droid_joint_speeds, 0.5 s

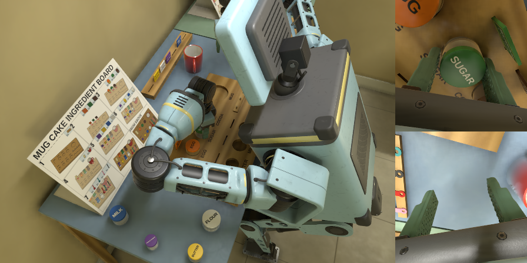R joints 152 67 -97 123 -69 100 121, 402 -310 146, 0 0 -100, 89 45 0, 64. L joints 131 21 -90 120 98 -89 143, 378 35 48, 0 0 -100, 70 -71 0, 52. Torso joints 321. Base. Camera 143 640 941, 22 -54 -81, -93 -37 -1

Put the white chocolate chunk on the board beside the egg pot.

[0.00, 0.00, 0.00, 0.00, 0.00, 0.00, 0.00, 0.41, 0.05, 0.00, 0.06, -0.02, 0.08, -0.05, -0.01, 0.41, 0.000, 0.000, 0.000, 0.000]
